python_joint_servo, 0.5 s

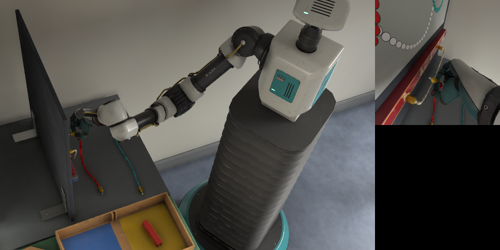R joints 31 24 81 -19 -100 110, 511 -522 219, 41 -13 -90, -44 -90 -7, 2, tips 18 34 106, 19 57 108, 7 46 62, -10 43 56, -22 42 51. Torso joints 392. Base. Camera 1317 264 1681, -58 -27 -77, -56 82 13
arm.servo_j([0.536, 0.415, 1.410, -0.325, -1.747, 1.917])
arm.gripper.move(0.002)
arm.move_thumb(0.018, 0.034, 0.106)
arm.move_index(0.019, 0.057, 0.108)
arm.move_middle(0.007, 0.046, 0.062)
arm.move_ring(-0.010, 0.043, 0.056)
arm.move_little(-0.022, 0.042, 0.051)
torso.move(0.392)
base.move(0.000, 0.000, 0.000)

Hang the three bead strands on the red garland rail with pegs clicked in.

arm.servo_j([0.571, 0.423, 1.329, -0.313, -1.739, 1.972])
arm.gripper.move(0.000)
arm.move_thumb(0.018, 0.038, 0.104)
arm.move_index(0.019, 0.051, 0.105)
arm.move_little(-0.021, 0.042, 0.051)
